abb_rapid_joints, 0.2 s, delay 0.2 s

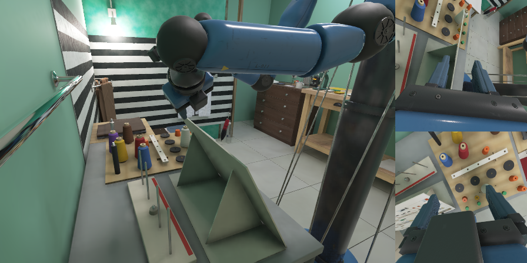R joints 15 16 118 0 -112 -1, 539 -344 347, 38 -11 -92, -26 -97 1, 94. L joints -9 49 43 52 -105 119, 612 -37 322, -35 -71 -61, -87 1 49, 45. Torso joints 830. Base. Camera 795 419 443, -38 -85 -36, -92 40 2
T_ROB_R: MoveAbsJ [15.5,16.2,118.4,-0.2,-111.6,-0.6], vmax, fine, tool0;
T_ROB_R: g_MoveTo 94.0;
T_ROB_L: MoveAbsJ [-8.7,49.1,42.8,51.6,-105.0,118.9], vmax, fine, tool0;
T_ROB_L: g_MoveTo 45.0;
Set_torso [830.1];
Set_base [0.0,0.0,0.0];

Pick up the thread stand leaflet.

T_ROB_L: MoveAbsJ [-8.6,48.6,41.3,51.2,-103.4,117.5], vmax, fine, tool0;
